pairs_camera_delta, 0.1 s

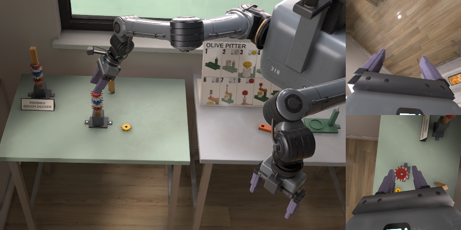R -292 -112 1742, -53 69 49, -31 -70 65, 47. L 244 206 1121, -7 69 72, 72 53 -44, 94. Base. Camera 1390, 7 -69 -72

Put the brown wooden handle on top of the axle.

R: position x=+8 y=-33 z=+24 rotation rx=+2.6 ry=+2.4 rz=-7.0 | L: position x=+0 y=+0 z=+0 | base forward=+0 left=+0 turn_left=+0.0
